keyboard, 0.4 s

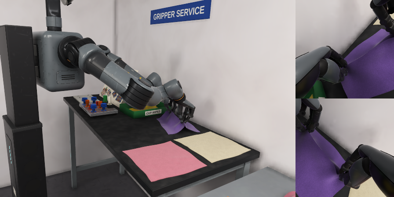R 212 389 1141, 1 100 2, 84 -2 54, 0, tips 16 32 122, 23 45 123, 6 42 122, -14 43 56. L 146 393 1302, 0 100 -1, -96 0 -26, 0, tips 19 -52 118, 25 -64 125, 6 -61 122, -14 -42 56. Base. Camera 452, 1 24 97, 100 -4 0

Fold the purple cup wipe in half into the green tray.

R> r20 L> r21
